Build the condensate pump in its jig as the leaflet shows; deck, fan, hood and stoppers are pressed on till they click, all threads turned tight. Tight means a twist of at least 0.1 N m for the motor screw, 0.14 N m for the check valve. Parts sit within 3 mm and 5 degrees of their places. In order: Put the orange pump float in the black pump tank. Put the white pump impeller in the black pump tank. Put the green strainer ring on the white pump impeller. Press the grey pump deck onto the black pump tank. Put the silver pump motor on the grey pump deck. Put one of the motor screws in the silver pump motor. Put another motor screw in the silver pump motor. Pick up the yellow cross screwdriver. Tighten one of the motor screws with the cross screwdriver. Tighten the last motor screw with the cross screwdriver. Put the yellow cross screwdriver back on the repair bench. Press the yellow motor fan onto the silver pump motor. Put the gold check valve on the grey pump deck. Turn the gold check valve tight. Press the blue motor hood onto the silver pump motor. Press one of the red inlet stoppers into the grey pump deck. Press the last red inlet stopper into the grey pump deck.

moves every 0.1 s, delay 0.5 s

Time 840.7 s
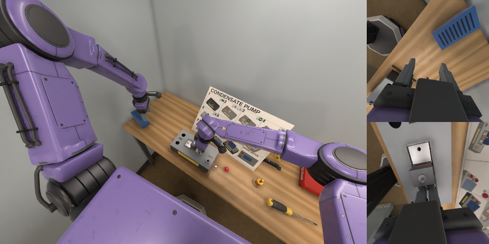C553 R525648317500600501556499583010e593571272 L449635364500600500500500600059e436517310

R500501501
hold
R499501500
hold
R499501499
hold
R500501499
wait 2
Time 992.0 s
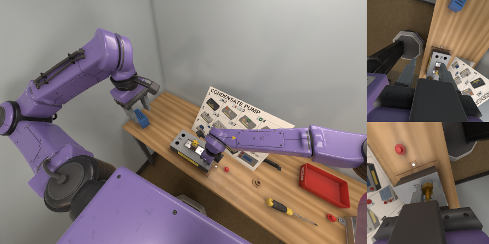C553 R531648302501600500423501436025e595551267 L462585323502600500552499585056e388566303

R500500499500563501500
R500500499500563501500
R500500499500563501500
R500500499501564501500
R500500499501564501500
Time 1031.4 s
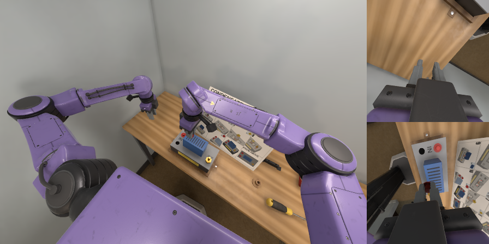C553 R507616321501600499557500582014e577568278 L457636363501600500477500403026e393568309

R499540502
R501524501
R501511500
hold
hold
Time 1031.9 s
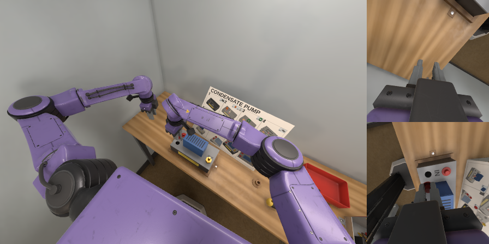C553 R493636328501600499556500583014e561579280 L457636363501600500477500403026e393568309

hold
R502501500
R502502500
R502505500
R501507500
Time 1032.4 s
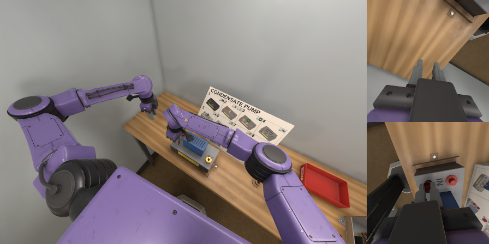C553 R493647328500600500556500583014e560585279 L457636363501600500477500403026e393568309

R501508500
R500508500
hold
R501504499500500500500
hold
hold
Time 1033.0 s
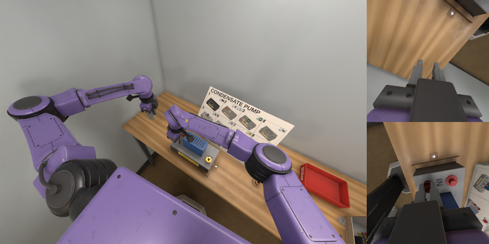C553 R493648329500600500556500583014e560586279 L457636363501600500477500403026e393568309

R501505499
R501508499
R501512499
R501514500
R502514499
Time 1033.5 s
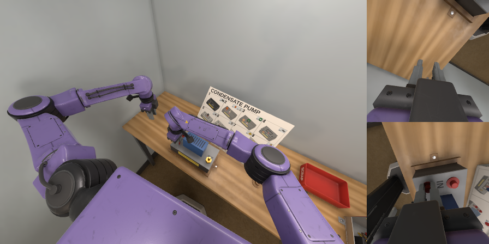C553 R493650329500600500556500583014e561587279 L457636363501600500477500403026e393568309

R502513499
R502507499
R502501499
R502500499
hold
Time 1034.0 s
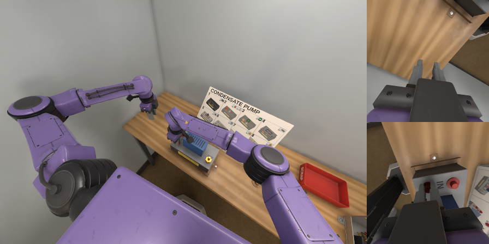C553 R493651329500600501556499583014e560587279 L457636363501600500477501403026e393568310

hold
R502500499500500500512
hold
hold
hold
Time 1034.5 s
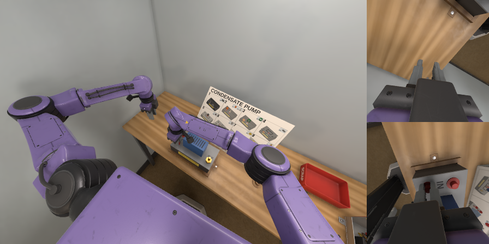C553 R493650328500600500556500583014e561587278 L457636363501600500477500403026e393568309

hold
hold
hold
hold
R500486499
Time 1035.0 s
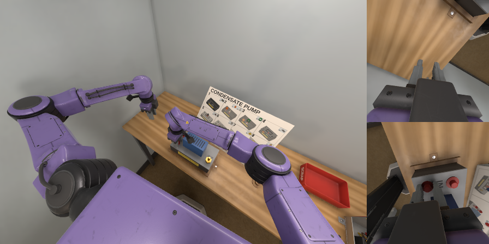C553 R493650329500600501556500583026e561587279 L457636363501600500477500403026e393568309

R500471498
R501455494
R502448487499499500540
R502444482499499500540
R502444480499499500540
R502444479500499499511
